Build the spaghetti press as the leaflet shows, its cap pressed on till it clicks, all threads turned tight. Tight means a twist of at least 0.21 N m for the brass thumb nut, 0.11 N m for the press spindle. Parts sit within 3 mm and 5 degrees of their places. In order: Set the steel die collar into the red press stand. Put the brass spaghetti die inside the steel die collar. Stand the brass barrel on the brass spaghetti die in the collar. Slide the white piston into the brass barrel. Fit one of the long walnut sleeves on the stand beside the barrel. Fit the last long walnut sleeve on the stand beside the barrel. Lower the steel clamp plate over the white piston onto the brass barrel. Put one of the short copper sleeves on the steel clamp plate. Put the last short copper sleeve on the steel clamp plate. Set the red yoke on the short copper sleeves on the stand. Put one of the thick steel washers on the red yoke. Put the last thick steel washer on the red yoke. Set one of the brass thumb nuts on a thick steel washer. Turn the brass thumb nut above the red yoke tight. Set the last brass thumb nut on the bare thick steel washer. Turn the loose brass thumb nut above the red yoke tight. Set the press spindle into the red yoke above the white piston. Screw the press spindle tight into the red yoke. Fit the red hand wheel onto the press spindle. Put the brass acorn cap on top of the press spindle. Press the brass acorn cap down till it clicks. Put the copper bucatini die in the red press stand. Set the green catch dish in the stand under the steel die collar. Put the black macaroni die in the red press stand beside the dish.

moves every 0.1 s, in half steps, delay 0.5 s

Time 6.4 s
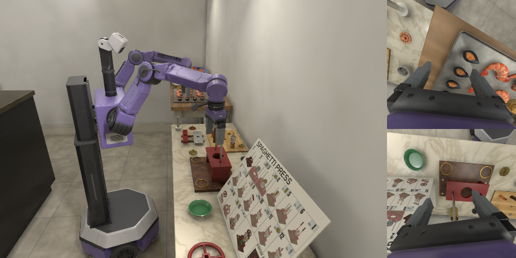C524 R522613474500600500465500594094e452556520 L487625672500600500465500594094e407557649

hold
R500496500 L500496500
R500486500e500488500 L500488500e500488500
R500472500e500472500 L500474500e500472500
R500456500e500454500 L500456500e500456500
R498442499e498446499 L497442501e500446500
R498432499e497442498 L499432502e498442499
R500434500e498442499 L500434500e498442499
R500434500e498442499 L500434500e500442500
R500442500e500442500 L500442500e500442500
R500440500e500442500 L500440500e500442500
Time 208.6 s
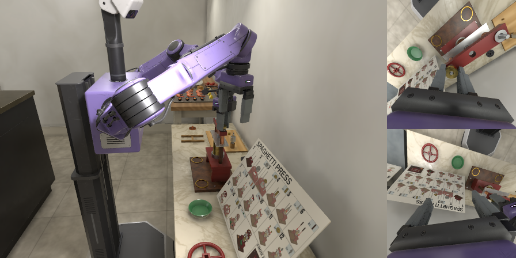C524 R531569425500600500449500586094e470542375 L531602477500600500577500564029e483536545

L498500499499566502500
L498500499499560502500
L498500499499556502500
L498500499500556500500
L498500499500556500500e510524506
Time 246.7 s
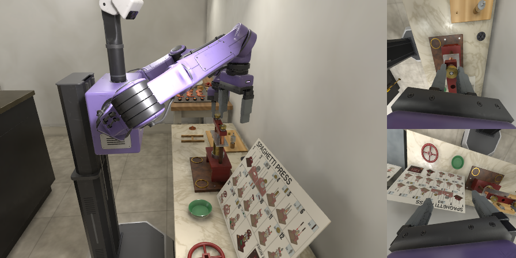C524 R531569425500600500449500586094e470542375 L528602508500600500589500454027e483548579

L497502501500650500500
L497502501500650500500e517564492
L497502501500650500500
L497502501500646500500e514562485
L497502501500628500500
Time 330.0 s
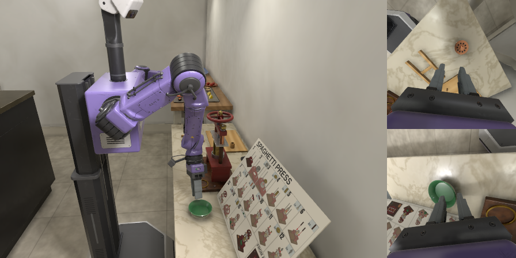C524 R505658438510592463475539589028e495535417 L501647614500600499569500572033e419579625

hold
L500506500
hold
hold
hold
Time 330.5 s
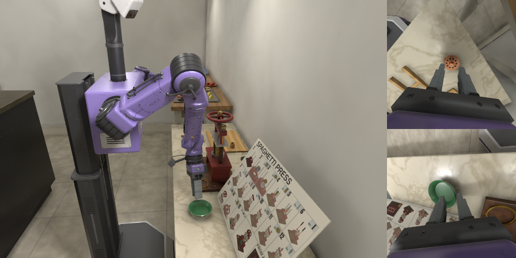C524 R505658438510592463475539589028e495535417 L499658622499600500570501572033e420579625

hold
L500512500
L498524499
L498536499
L498536499
L500528500
L498518499
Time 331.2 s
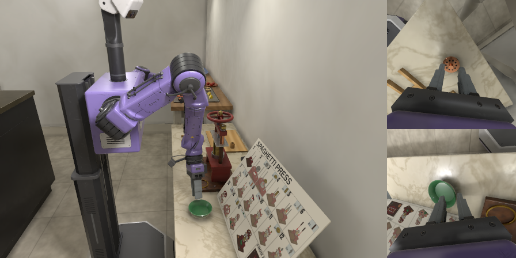C524 R505658438510592463475539589028e495535417 L499660622500600500570500572033e420579625

hold
hold
hold
L501500498500502500466
hold
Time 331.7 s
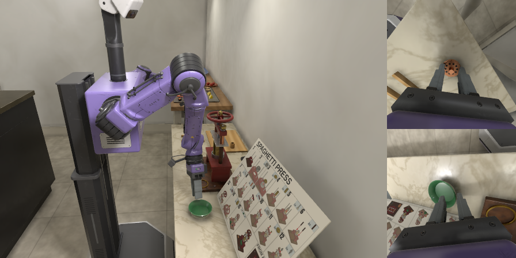C524 R505658438510592463475539589028e495535417 L499666622500600500570500572033e422578625

hold
L500500500500500500500
hold
hold
L500486500
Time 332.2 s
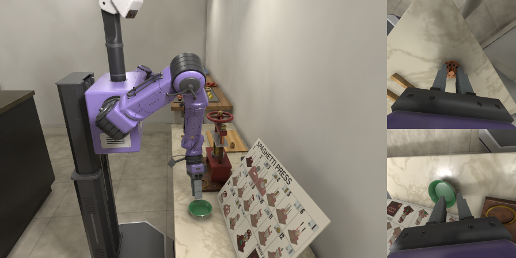C524 R505658438510592463475539589028e495535417 L499666622500600500570500571011e422578625

L500472493
L503464462
L505468428500504500500
L505478394
L507484375500506500500
L507490365500506500500
L507492361500508500500e563472497
L507494361e574470492
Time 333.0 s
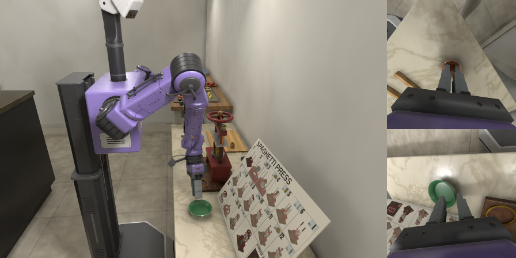C524 R505658438510592463475539589028e495535417 L499663619500600500570500571011e421578625

L507492361497508501500
L507492361
L507492361497508501500
L507492361e606464463
L507492361500508500500e614466449
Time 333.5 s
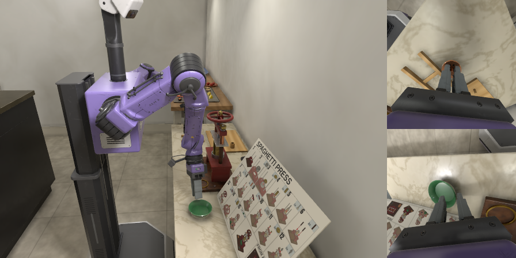C524 R505658438510592463475539589028e496535417 L501660595500600501573499568011e431573624

L508492359e615470440
L508492359498508499500e612474431
L508492359498506499500e608478421
L508492359498506499500e603482414
L508492359498506499500e599486406
